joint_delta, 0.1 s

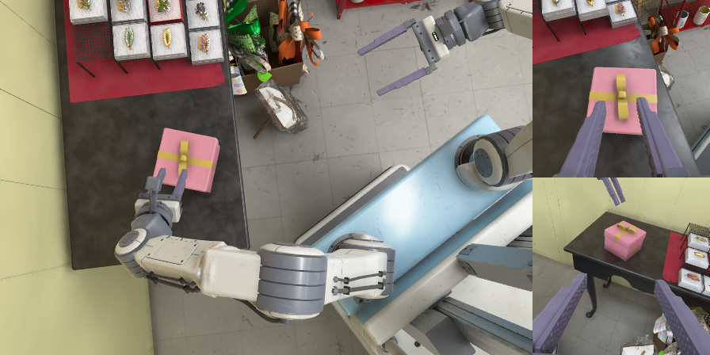R joints 22 5 138 68 75 36, 584 -75 283, 23 87 -43, 97 -23 5, 80. L joints 48 24 106 48 59 63, 675 387 211, 48 -42 -77, -65 -76 0, 36. Torso joints 591. Camera 468 284 1126, 9 -6 -99, -60 -80 -1

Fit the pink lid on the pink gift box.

L513489489485524512500
